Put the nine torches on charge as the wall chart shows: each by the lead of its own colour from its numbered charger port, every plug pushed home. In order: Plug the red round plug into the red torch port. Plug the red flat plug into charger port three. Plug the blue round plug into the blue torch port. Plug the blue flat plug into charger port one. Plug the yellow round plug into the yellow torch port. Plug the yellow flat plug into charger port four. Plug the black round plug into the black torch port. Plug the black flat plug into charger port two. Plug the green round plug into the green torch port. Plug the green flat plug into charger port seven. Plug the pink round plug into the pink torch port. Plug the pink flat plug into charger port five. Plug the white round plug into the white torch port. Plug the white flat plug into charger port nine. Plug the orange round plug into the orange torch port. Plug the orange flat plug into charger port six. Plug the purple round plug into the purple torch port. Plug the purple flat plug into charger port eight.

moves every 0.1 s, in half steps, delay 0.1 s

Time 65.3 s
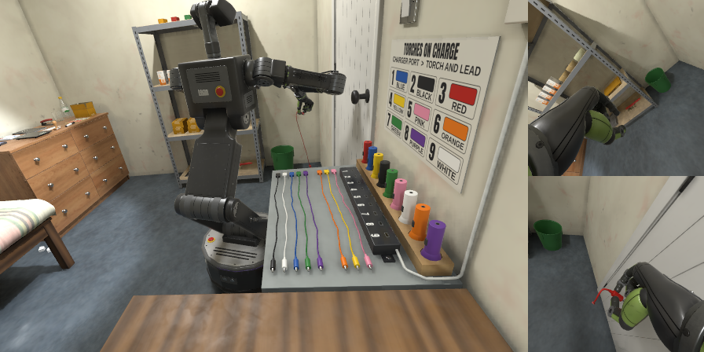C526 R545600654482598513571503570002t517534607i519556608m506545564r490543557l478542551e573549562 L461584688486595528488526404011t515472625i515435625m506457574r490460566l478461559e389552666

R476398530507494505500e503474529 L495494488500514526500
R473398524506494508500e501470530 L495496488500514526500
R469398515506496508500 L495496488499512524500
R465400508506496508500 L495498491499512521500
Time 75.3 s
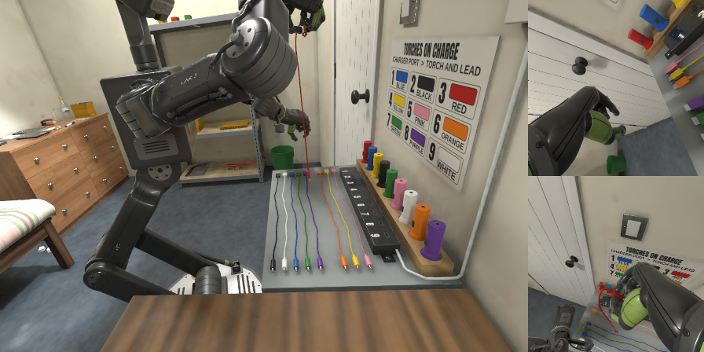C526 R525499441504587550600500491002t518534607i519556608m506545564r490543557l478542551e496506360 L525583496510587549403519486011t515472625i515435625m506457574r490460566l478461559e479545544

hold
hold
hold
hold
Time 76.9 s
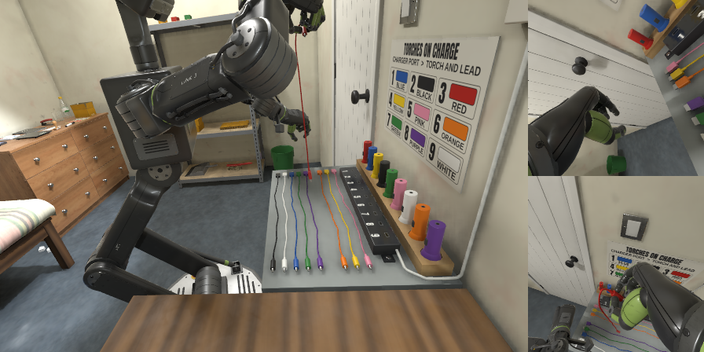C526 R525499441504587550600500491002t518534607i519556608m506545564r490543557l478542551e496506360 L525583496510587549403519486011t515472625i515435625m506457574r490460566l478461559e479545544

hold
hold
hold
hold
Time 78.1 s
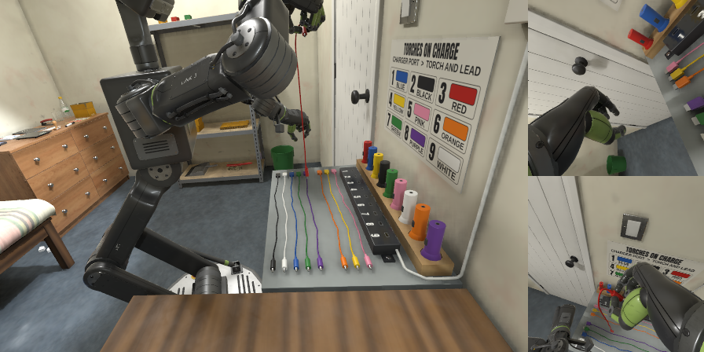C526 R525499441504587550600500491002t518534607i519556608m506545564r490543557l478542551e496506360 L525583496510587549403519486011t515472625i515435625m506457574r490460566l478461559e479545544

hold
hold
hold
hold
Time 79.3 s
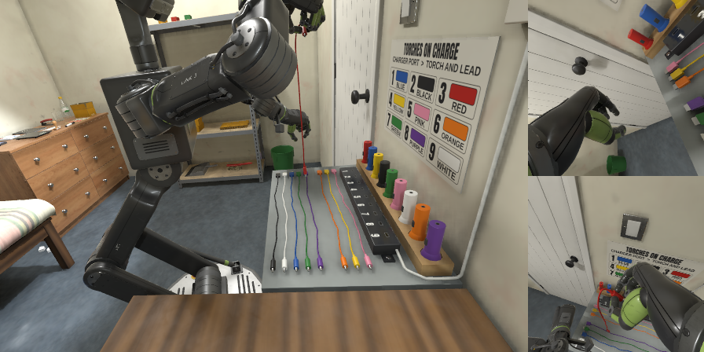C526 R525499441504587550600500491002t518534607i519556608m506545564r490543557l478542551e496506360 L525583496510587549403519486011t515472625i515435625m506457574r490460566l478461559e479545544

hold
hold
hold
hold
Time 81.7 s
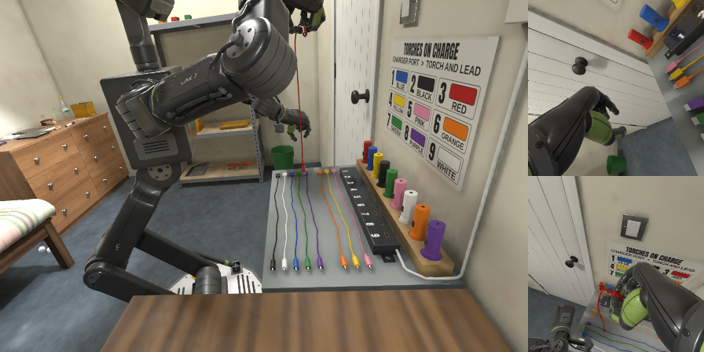C526 R525499441504587550600500491001t517534606i519556608m506545564r490543557l478542551e496506360 L525583496510587549403519486015t515474625i515433625m506457574r490460566l478461559e479545544

R508496509
R511496514
R517498517
R521496519
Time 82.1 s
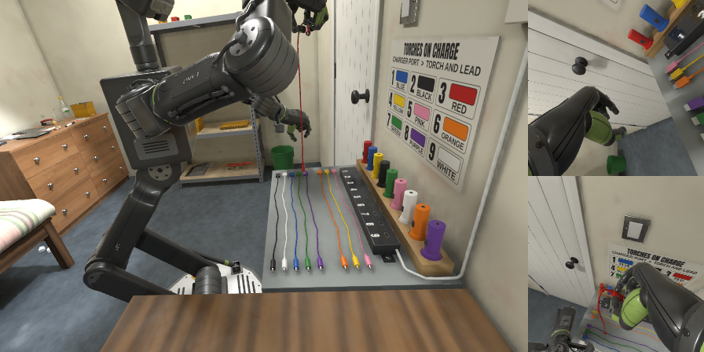C526 R528498443504587550600500491001t517534606i519556608m506545564r490543557l478542551e497506362 L525583496510587549403519486016t515475625i515432625m506457574r490460566l478461559e479545544

R523496522
R526494525 L499498498497498497500
R530494527 L500498497493496495500
R535494530 L502498493486492493500
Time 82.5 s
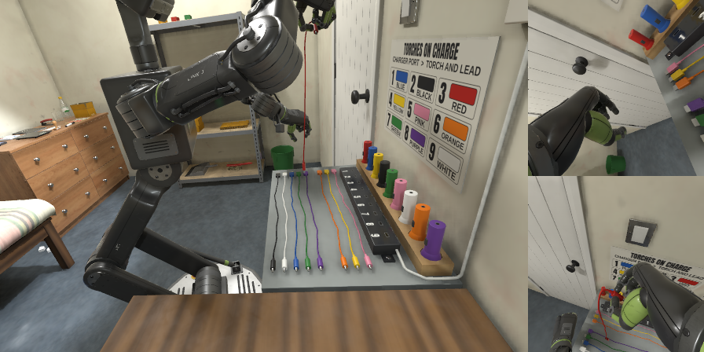C526 R534498448504587550600500491001t517534606i519556608m506545564r490543557l478542551e499505366 L525583496510587548403520485016t515475625i515432625m506457574r490460566l478461559e479545544

R538494534 L504498489481486490500
R539494535 L504498486477482485500
R539494535 L506498485475482482500
R537494532 L506498485475482482500
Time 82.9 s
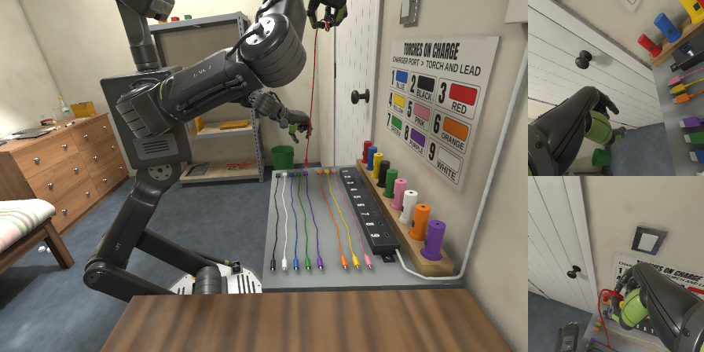C526 R543497455504587550600501492001t517534606i519556608m506545564r490543557l478542551e502504374 L527583492514592536407525472016t515475625i515432625m506457574r490460566l478461559e479549543

R533494530 L506500485473480483500
R529494526 L506498485473480483500
R526496522 L506500485475482482500
R522496518 L504500483475482482500e496518493
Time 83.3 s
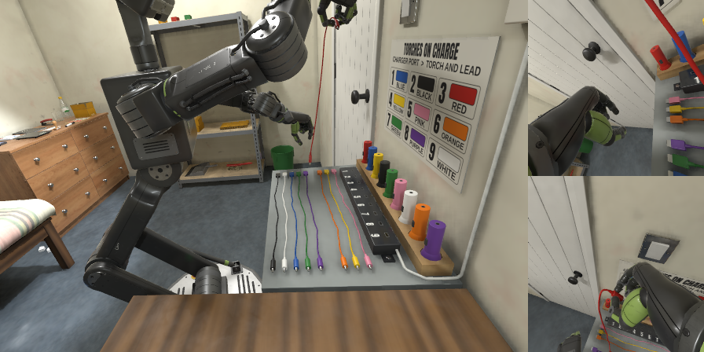C526 R551496461504587550600501492001t517534606i519556608m506545564r490543557l478542551e504503381 L529584488521596519416528454016t515475625i515432625m506457574r490460566l478461559e477554541

R517496517 L504500483473480483500
R513496513 L506500485473480483500
R509496511 L506500485475482482500
R506496508 L504500483475482482500
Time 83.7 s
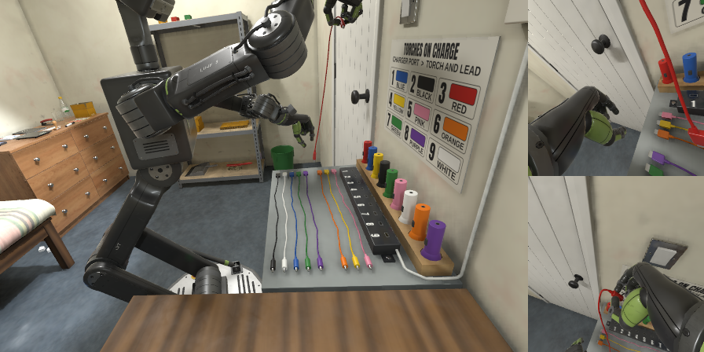C526 R555496464504587550600500492001t517534606i519556608m506545564r490543557l478542551e505502386 L531584484532595504427527437016t515475625i515432625m506457574r490460566l478461559e476559539

R504496505 L504500483473480483500
L504502483473480483500
L506502482475482482500
L506500482475482482500e494520484
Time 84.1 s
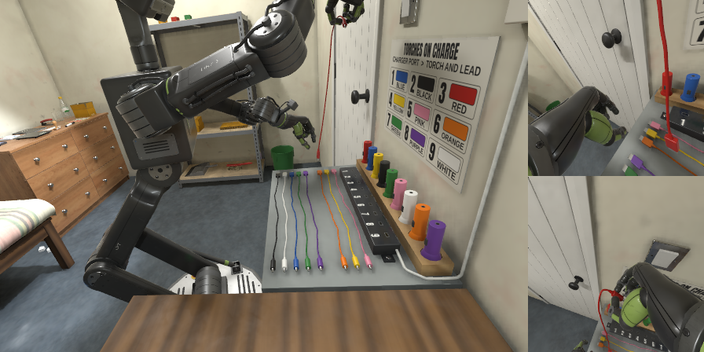C526 R556496465504586550600500492001t517534606i519556608m506545564r490543557l478542551e505502387 L533584480544590491440521423016t515475625i515432625m506457574r490460566l478461559e475565536

L504500483473480483500e494520484
L504502483473480483500e492524484
L505502481475482482500
L504502483475482482500
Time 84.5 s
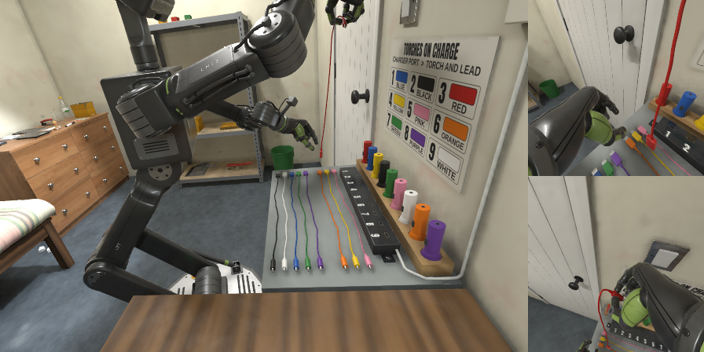C526 R556496465504586550600500491001t517534606i519556608m506545564r490543557l478542551e505502387 L535585476556581481454511412016t515475625i515432625m506457574r490460566l478461559e473570532

L503502485476484483500
L503500487481488487500
L501500492488492492500
L500498497495494497500
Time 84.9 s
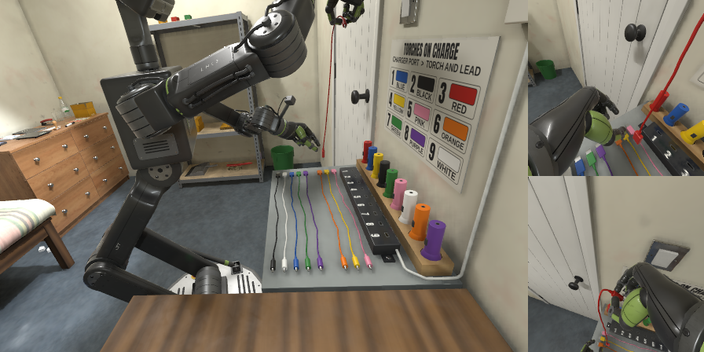C526 R556496464504586550600500491001t517534606i519556608m506545564r490543557l478542551e505502387 L536585473566571476464501407016t515475625i515432625m506457574r490460566l478461559e471575528

hold
L498498501500500500500
hold
hold
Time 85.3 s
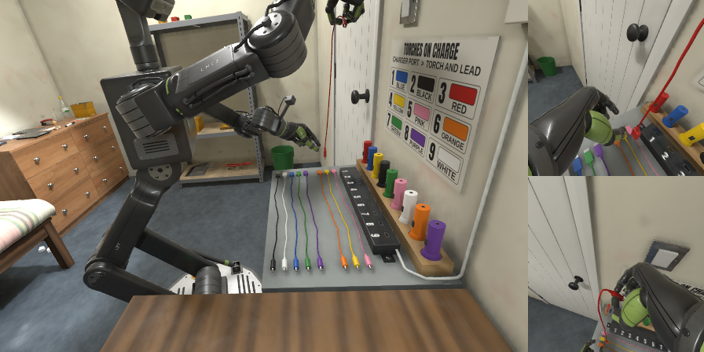C526 R556496464504586550600500491001t517534606i519556608m506545564r490543557l478542551e505502387 L537585472567570476466500406016t515475625i515432625m506457574r490460566l478461559e471576527

hold
hold
hold
hold
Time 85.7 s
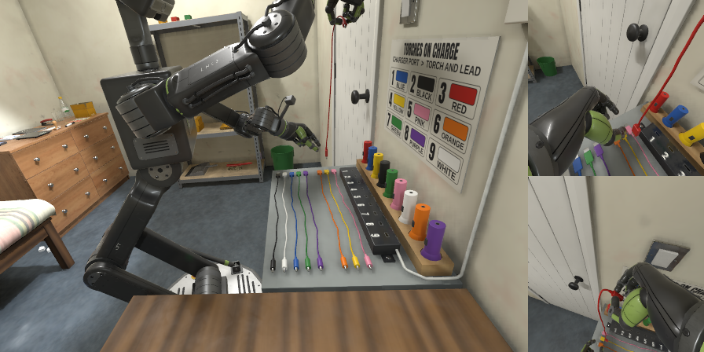C526 R556496464504586550600500491001t517534606i519556608m506545564r490543557l478542551e505502387 L536585472567570476466500406016t515475625i515432625m506457574r490460566l478461559e471576527

hold
hold
L497498500
hold
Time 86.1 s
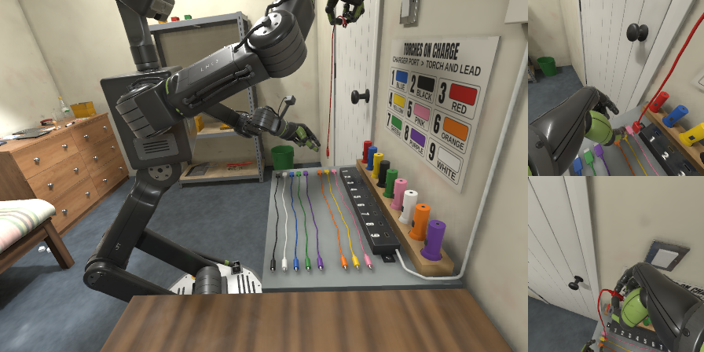C526 R556496464504586550600500491001t517534606i519556608m506545564r490543557l478542551e505502387 L536585472567570476466500406016t515475625i515432625m506457574r490460566l478461559e471576527

hold
hold
hold
hold
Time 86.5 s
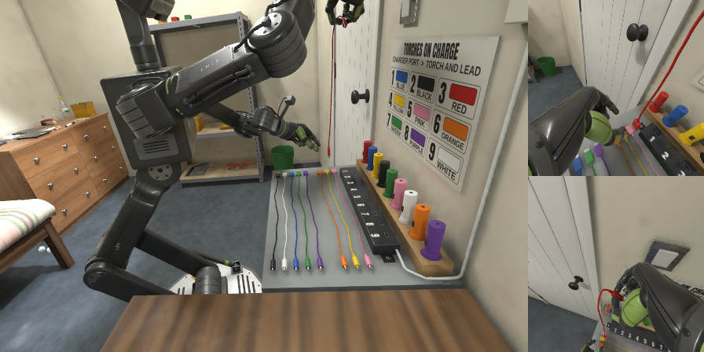C526 R556496464504586550600500491001t517534606i519556608m506545564r490543557l478542551e505502387 L536585472567570476466500406016t515475625i515432625m506457574r490460566l478461559e471576527

hold
hold
hold
hold
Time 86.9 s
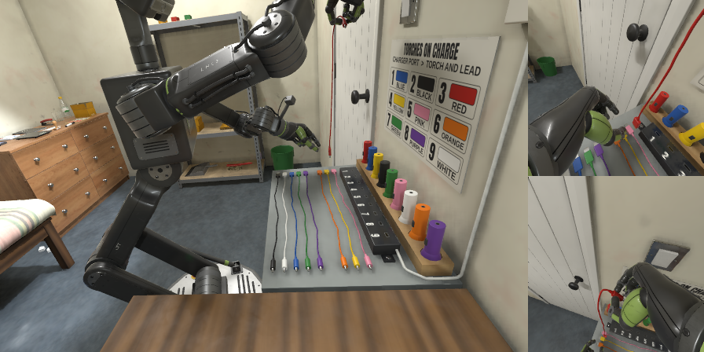C526 R556496465504586550600500491001t517534606i519556608m506545564r490543557l478542551e505502387 L536585472567570476466500406016t515475625i515432625m506457574r490460566l478461559e471576527

hold
hold
hold
hold
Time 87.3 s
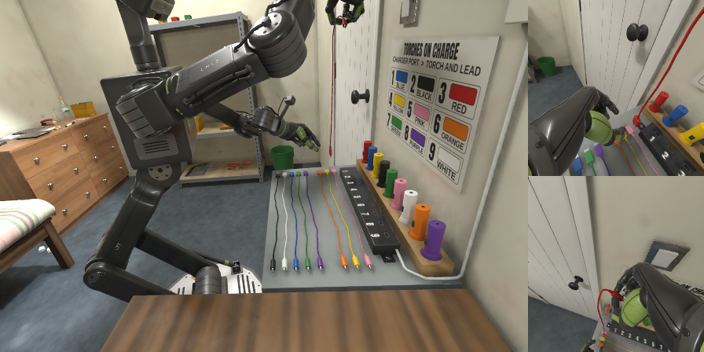C526 R556496465504586550600500491001t517534606i519556608m506545564r490543557l478542551e505502387 L536585472567570476466500406016t515475625i515432625m506457574r490460566l478461559e471576527

hold
hold
hold
hold
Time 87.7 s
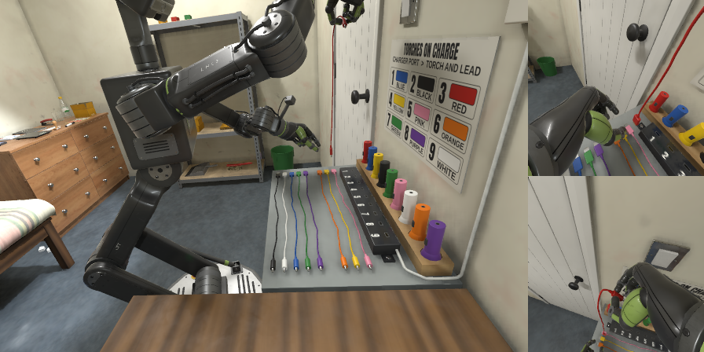C526 R556496464504586550600500491001t517534606i519556608m506545564r490543557l478542551e505502387 L536585472567570476466500406016t515475625i515432625m506457574r490460566l478461559e471576527

hold
Rt501503498
hold
hold
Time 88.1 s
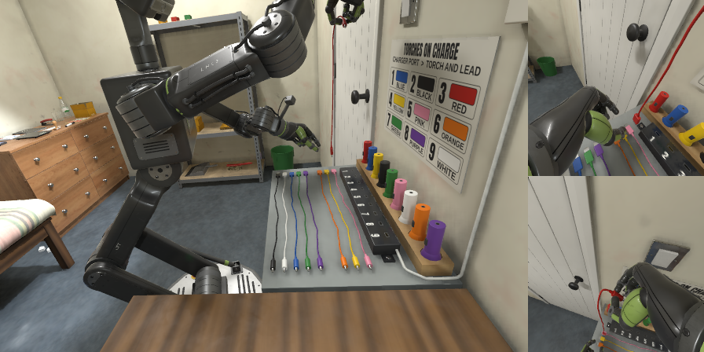C526 R556496464504586550600500491001t517534606i519556608m506545564r490543557l478542551e505502387 L536585472567570476466500406016t515475625i515432625m506457574r490460566l478461559e471576527

hold
hold
hold
hold
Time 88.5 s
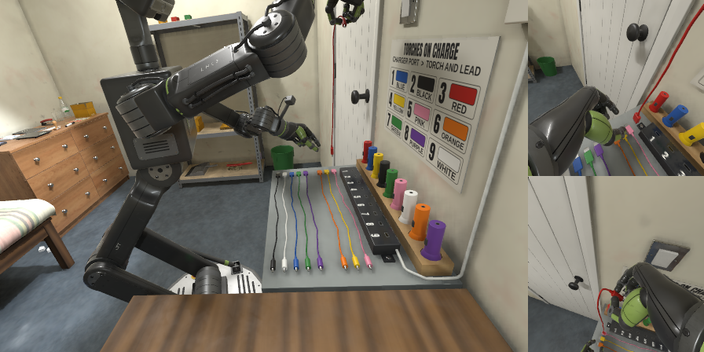C526 R556496464504586550600500491001t518534606i519556608m506545564r490543557l478542551e505502387 L536585472567570476466500406016t515475625i515432625m506457574r490460566l478461559e471576527

hold
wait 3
L500498500
L507500499497496500500
L515502496493492498500
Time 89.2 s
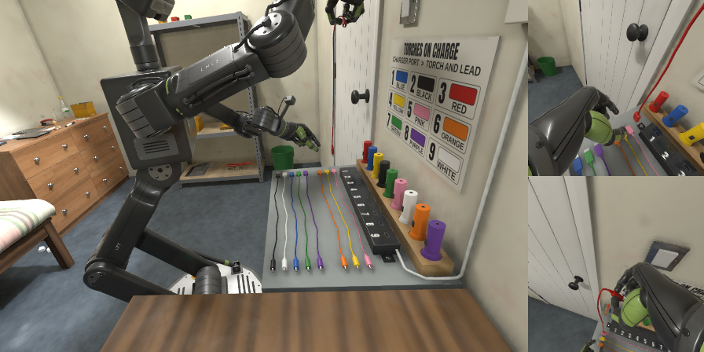C526 R556496465504586550600500491001t518534606i519556608m506545564r490543557l478542551e505502387 L537585472567570476466500406016t515475625i515432625m506457574r490460566l478461559e471576527

L523506494492490496500
L532506492492488496500e509496477
L534506491493490498500e512492477
L531504490496496498500
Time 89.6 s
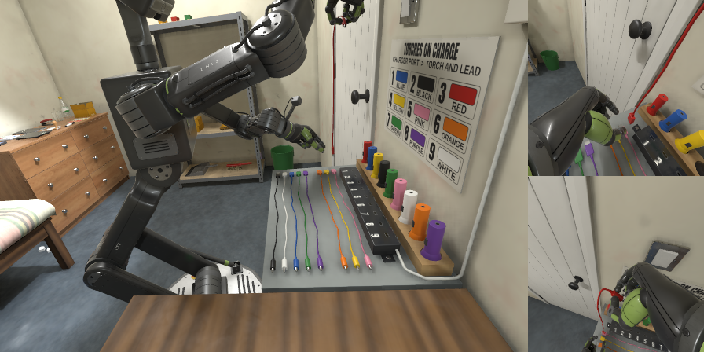C526 R556496465504586550600500491001t518534606i519556608m506545564r490543557l478542551e505502387 L542586471570568477473496404016t515475625i515432625m506457574r490460566l478461559e472576523

L524502491
L516498494
hold
hold
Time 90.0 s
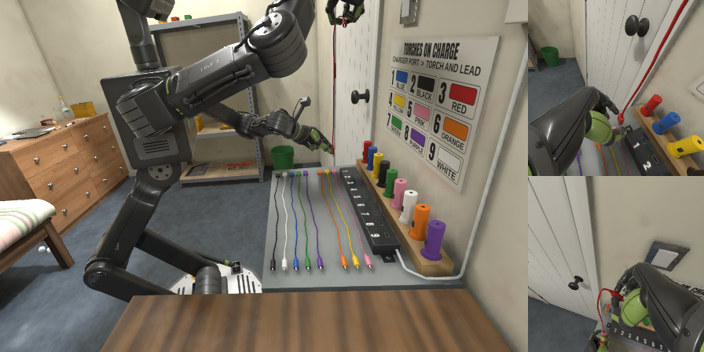C526 R556496464504586550600500491001t518534606i519556608m506545564r490543557l478542551e505502387 L548587469571567477474494404016t515475625i515432625m506457574r490460566l478461559e473575520

L498498501
hold
L498498501500498500500t500497500i500501500
L500498503503494497500t500493499i500505499m500500499
L503498503506490495500t500498500i500501500m499500500
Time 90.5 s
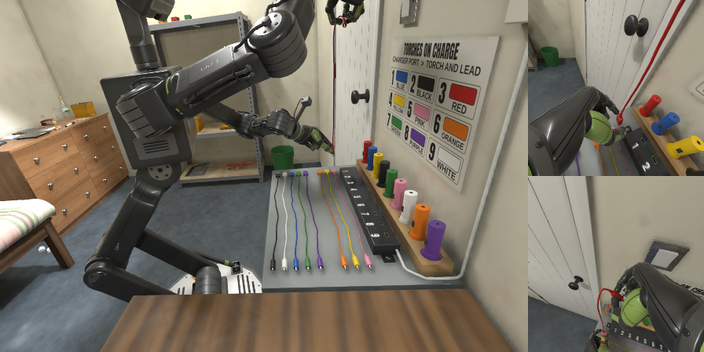C526 R556496464504586550600500491001t518534606i519556608m506545564r490543557l478542551e505502387 L548587469571567477475494403015t515474625i515432625m506457574r490460566l478461559e473575519

L503496503i500501500
hold
hold
Lm501500500
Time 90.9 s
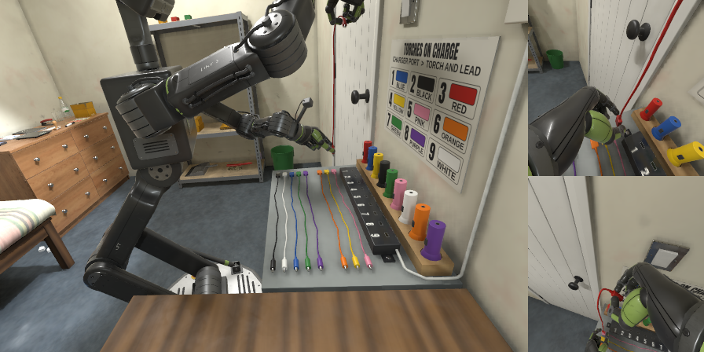C526 R556496464504586550600500491001t518534606i519556608m506545564r490543557l478542551e505502387 L549587469573566482479497402012t515472625i516434625m506457574r490460566l478461559e474574518

Lt500495500i500504500
hold
Lt500494500i500504500
Lt500495500i500505500
Lt500499499i500501499
